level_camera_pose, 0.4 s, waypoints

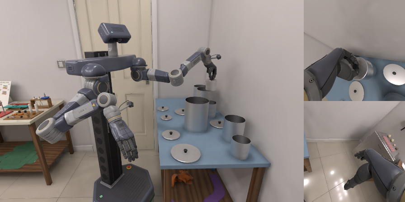R -117 434 597, 0 100 0, 65 0 -76, 96, tips 15 -12 123, 21 106 124, 4 106 125, -13 107 122, -28 104 102. L 468 261 1267, 2 100 -1, -74 1 -68, 12, tips 15 -32 123, 23 -59 125, 6 -59 124, -10 -43 56, -22 -42 51. Base. Camera 1378, -1 33 94, 100 3 0
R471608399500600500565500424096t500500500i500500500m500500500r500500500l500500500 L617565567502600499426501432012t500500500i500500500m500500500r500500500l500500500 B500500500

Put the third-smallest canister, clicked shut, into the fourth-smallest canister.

R470608399500600500565500424096 L617565567502600499427501432001t500485495i499507497m499506498l501500500 B502433383
